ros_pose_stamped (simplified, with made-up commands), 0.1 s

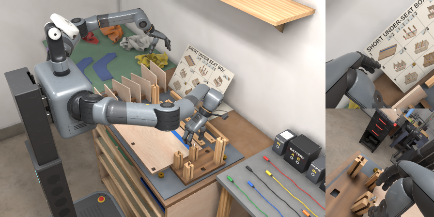R 502 -345 150, 0 0 -100, -100 0 0, 46, tips 16 15 124, 26 78 125, 6 78 125, -13 40 67. L 694 268 289, 0 1 -100, -100 10 0, 96, tips 17 13 122, 29 -106 123, 6 -107 125, -18 -107 121. Base. Camera -204 -1165 1196, 42 66 -62, 84 -54 1
right_pose: {position: {x: 0.5018, y: -0.3447, z: 0.1501}, orientation: {x: 0.708, y: -0.706, z: -0.001, w: 0.002}}
right_gripper: {position: 0.0465}
right_thumb: {thumb_x: 0.0163, thumb_y: 0.0149, thumb_z: 0.1235}
right_index: {index_x: 0.0263, index_y: 0.0777, index_z: 0.1247}
right_middle: {middle_x: 0.0056, middle_y: 0.0780, middle_z: 0.1248}
right_ring: {ring_x: -0.0131, ring_y: 0.0402, ring_z: 0.0668}
left_pose: {position: {x: 0.6944, y: 0.2678, z: 0.2885}, orientation: {x: -0.671, y: 0.741, z: 0.002, w: 0.001}}
left_gripper: {position: 0.0960}
left_thumb: {thumb_x: 0.0169, thumb_y: 0.0127, thumb_z: 0.1219}
left_index: {index_x: 0.0291, index_y: -0.1060, index_z: 0.1235}
left_middle: {middle_x: 0.0056, middle_y: -0.1070, middle_z: 0.1246}
left_ring: {ring_x: -0.0180, ring_y: -0.1070, ring_z: 0.1210}
base: {forward: 0.0000, left: 0.0000, turn_left: 0.000}

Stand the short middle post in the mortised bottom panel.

right_pose: {position: {x: 0.5021, y: -0.3447, z: 0.1449}, orientation: {x: 0.708, y: -0.706, z: 0.000, w: 0.001}}
right_thumb: {thumb_x: 0.0165, thumb_y: 0.0150, thumb_z: 0.1235}
right_index: {index_x: 0.0266, index_y: 0.0781, index_z: 0.1246}
right_middle: {middle_x: 0.0056, middle_y: 0.0785, middle_z: 0.1247}
right_ring: {ring_x: -0.0132, ring_y: 0.0405, ring_z: 0.0664}
left_pose: {position: {x: 0.6943, y: 0.2678, z: 0.2887}, orientation: {x: -0.671, y: 0.741, z: 0.002, w: 0.001}}
left_thumb: {thumb_x: 0.0169, thumb_y: 0.0127, thumb_z: 0.1220}
left_middle: {middle_x: 0.0056, middle_y: -0.1069, middle_z: 0.1246}
